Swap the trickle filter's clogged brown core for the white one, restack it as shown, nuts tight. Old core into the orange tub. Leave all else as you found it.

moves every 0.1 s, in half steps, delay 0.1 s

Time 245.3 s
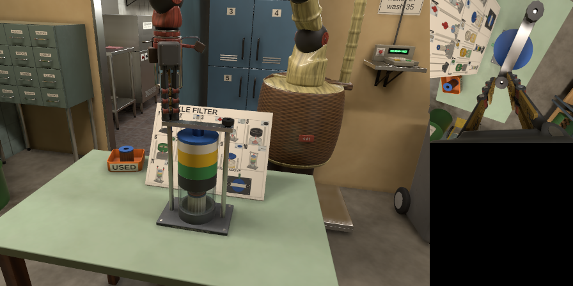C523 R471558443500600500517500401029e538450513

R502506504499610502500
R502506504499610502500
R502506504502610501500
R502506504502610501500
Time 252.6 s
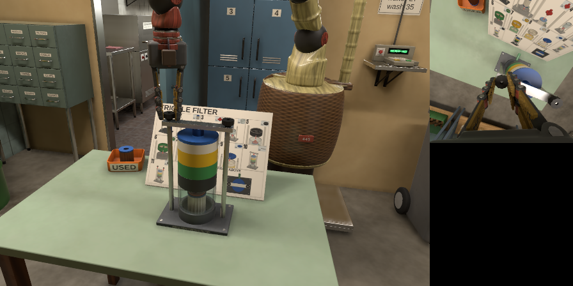C523 R471558442500600500599500516029e538450513

R502496504499610502500
R502496504500610503500
R502496504500610503500
R502496504500610503500
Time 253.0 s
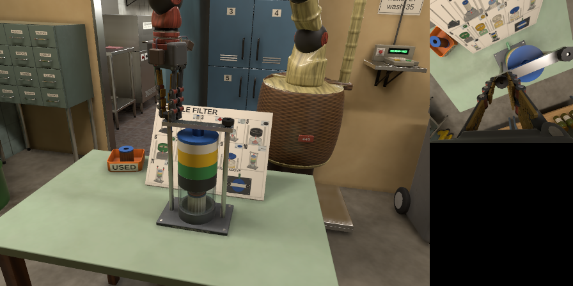C523 R471558442500600500579500438029e538450513

R502496504502610501500
R502496504502608501500
R502496504502608501500
R502496504502610501500
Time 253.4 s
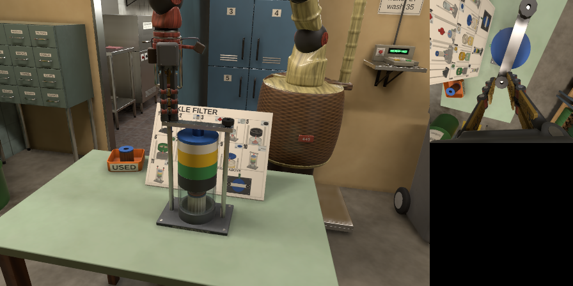C523 R471558443500600499508499400029e538450514

R502496504502610501500
R502496504502610501500
R502496504502610501500
R502496504502610501500
